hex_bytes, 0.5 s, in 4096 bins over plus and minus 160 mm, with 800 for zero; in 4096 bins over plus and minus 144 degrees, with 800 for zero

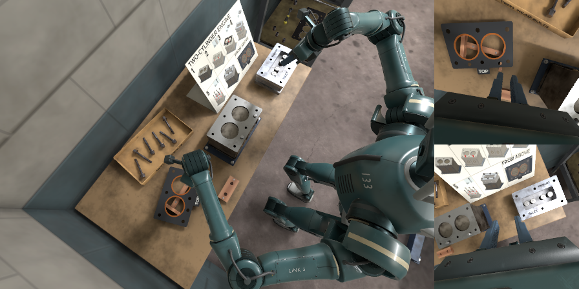R 252 612 531, -31 91 26, 66 1 75, 34. L -83 752 139, -10 99 4, 49 2 87, 17. Base. Camera 898, -1 95 32, 100 1 0

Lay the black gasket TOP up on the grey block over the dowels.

800800800800800800AFC9853ACB1980781A740D82800800800
